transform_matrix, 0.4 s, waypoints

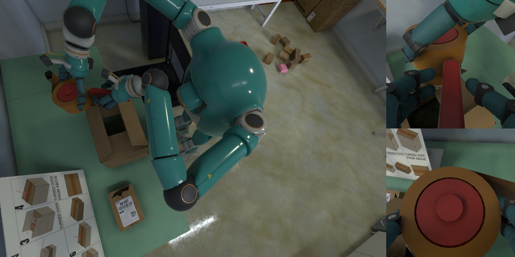R 554 -93 332, 45 29 -85, 24 -95 -20, 99, tips 0 -59 146, 12 57 147, -12 57 147. L 466 -60 348, 63 -43 -65, -57 -82 -2, 37, tips 0 28 146, 12 -27 147, -12 -27 146. Base. Camera 416 304 931, -31 -23 -92, -90 39 21
right matrix: 0.860 0.245 0.448 0.554 0.118 -0.949 0.292 -0.093 0.496 -0.198 -0.845 0.332; gripper: 0.099; thumb: 0.000 -0.059 0.146; index: 0.012 0.057 0.147; middle: -0.012 0.057 0.147
left matrix: 0.522 -0.572 0.632 0.466 -0.381 -0.820 -0.427 -0.060 0.763 -0.018 -0.647 0.348; gripper: 0.037; thumb: 0.000 0.028 0.146; index: 0.012 -0.027 0.147; middle: -0.012 -0.027 0.146
base: 0.000 0.000 0.000

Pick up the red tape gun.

right matrix: 0.860 0.244 0.447 0.553 0.118 -0.949 0.292 -0.093 0.496 -0.199 -0.845 0.333; gripper: 0.084; thumb: 0.000 -0.028 0.146; index: 0.012 0.030 0.146; middle: -0.012 0.031 0.146
left matrix: 0.522 -0.572 0.632 0.466 -0.381 -0.820 -0.427 -0.060 0.763 -0.018 -0.646 0.348; gripper: 0.023; thumb: 0.000 0.020 0.146; index: 0.012 -0.019 0.147; middle: -0.012 -0.020 0.146
